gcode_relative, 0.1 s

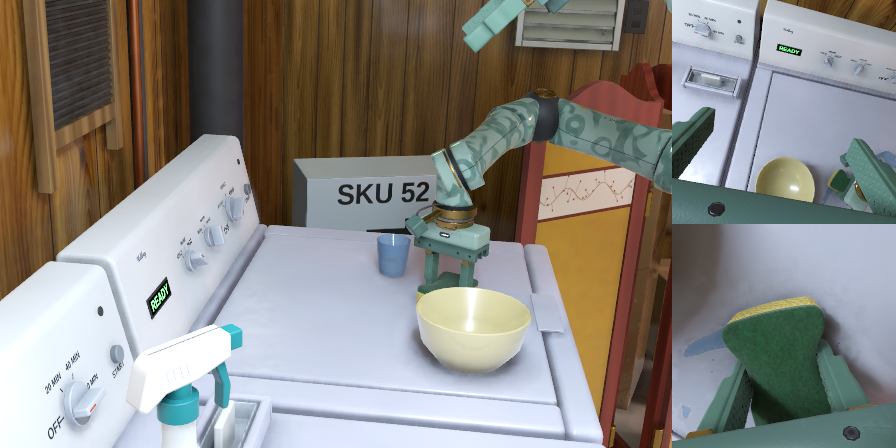R 511 -139 17, 1 -1 -100, 87 -50 1, 49. L 509 123 460, 69 0 -73, 0 -100 0, 110. Camera 546 1168 571, 11 -94 -32, -99 -12 3

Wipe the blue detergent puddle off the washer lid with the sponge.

T1 G91 G1 X-8.9 Y6.0 Z-0.2 A0.0 B0.0 C0.0 S47.8
